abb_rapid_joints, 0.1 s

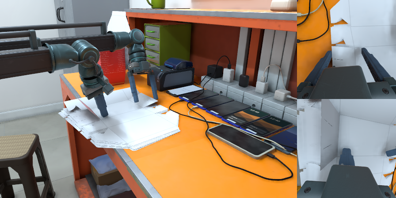R joints -56 229 237 13 -72 -90, 531 640 18, -1 38 -93, 59 75 30, 0. L joints 54 232 237 29 -97 -88, 638 785 32, 32 -38 -87, -61 -79 12, 80. Torso joints 511. Camera 909 -61 366, -28 89 -36, 96 29 -1
T_ROB_R: MoveAbsJ [-56.1,228.7,237.4,13.4,-72.0,-89.8], vmax, fine, tool0;
T_ROB_R: g_MoveTo 0.0;
T_ROB_L: MoveAbsJ [54.0,231.8,237.4,29.1,-96.8,-88.1], vmax, fine, tool0;
T_ROB_L: g_MoveTo 80.0;
Set_torso [510.8];

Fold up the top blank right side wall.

T_ROB_R: MoveAbsJ [-56.1,229.0,237.8,13.3,-72.1,-89.8], vmax, fine, tool0;
T_ROB_R: g_MoveTo 0.1;
T_ROB_L: MoveAbsJ [55.3,231.8,237.3,34.3,-98.6,-87.9], vmax, fine, tool0;
T_ROB_L: g_MoveTo 79.3;
